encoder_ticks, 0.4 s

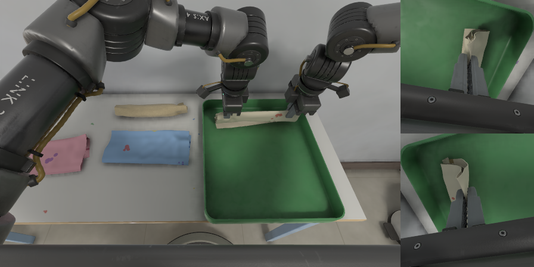R joints 110 37 -123 108 -63 2 68, 536 -290 90, 14 0 -99, -99 -1 -14, 4. L joints 104 -16 -113 72 -68 12 90, 534 -87 89, 14 1 -99, 99 1 14, 3. Torso joints 642. Base. Head 0 55. Camera 122 0 567, 57 0 -82, 0 -100 0
3302,2473,650,3279,1333,2066,2821,4,3226,1864,764,2870,1269,2189,3073,3,642,0,0,2048,2048,2674

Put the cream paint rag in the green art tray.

3282,2493,646,3342,1345,1997,2857,4,3207,1871,771,2938,1271,2127,3130,4,642,0,0,2048,2049,2674
